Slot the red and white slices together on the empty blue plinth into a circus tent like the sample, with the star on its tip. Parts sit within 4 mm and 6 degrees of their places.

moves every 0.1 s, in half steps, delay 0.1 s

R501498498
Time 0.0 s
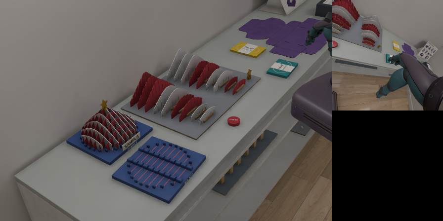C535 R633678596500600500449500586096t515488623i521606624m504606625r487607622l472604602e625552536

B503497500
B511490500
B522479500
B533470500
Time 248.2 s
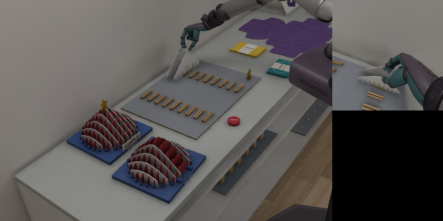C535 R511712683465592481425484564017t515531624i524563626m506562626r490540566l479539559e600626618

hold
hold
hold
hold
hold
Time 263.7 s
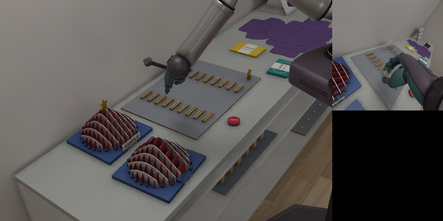C535 R489698575475595520515483597017t515531625i523563626m506563626r490541566l479539559e557588549

R516506635503466490500
R518504636503464490500
R518504636504464493500
R516506635504464493500
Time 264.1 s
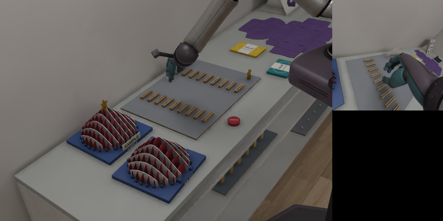C535 R492700599477596517493481598017t515531625i523563626m506563626r490541566l479539559e561585561

R518506633504466493500
R516506635505466491500
R516506635505466491500
R515506636505464491500
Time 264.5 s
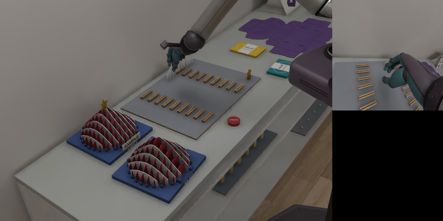C535 R494701622479597514472480594017t515531625i523563626m506563626r490541566l479539559e565586572

R516506635504464493500
R516504635504464493500
R515504636504466493500
R515504636504466493500
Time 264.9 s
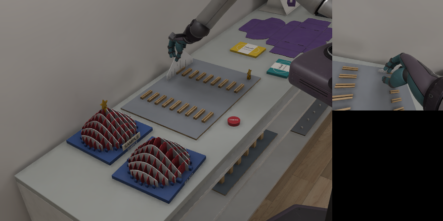C535 R496703646481598512451480585017t515531625i523563626m506563626r490541566l479539559e570591584

R513506635504466493500
R513508632504466493500
R513510627505468494500
R510512608505472494500
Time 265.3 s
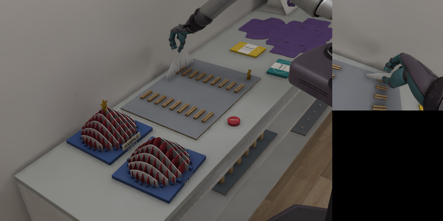C535 R499704669485598510434482573017t515531625i523563626m506563626r490541566l479539559e573602595

R510512587504476495500
R507512559503484497500
R504512535501490498500
R503508515
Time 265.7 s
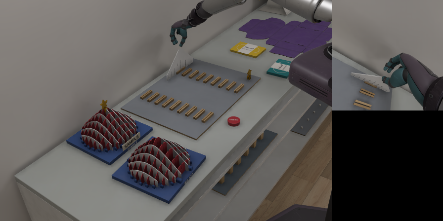C535 R501707686487599510423484561017t515531625i523563626m506563626r490541566l479539559e576619602

hold
hold
hold
hold
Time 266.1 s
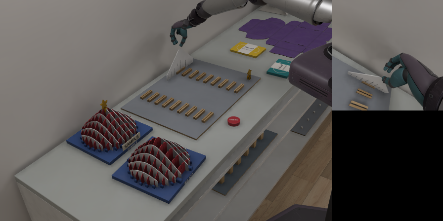C535 R500708688487599510421484560017t515531625i523563626m506563626r490541566l479539559e577623603

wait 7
R507508495
R510520495500500503500
R510530495
R507532498
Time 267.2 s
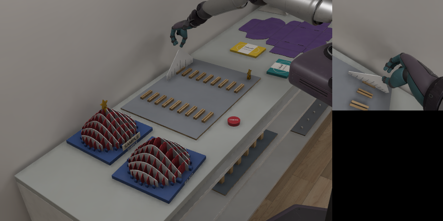C535 R501710687487599510422483560017t515531625i523563626m506563626r490541566l479539559e577624604

R503528500
R500520500
R500510500
hold
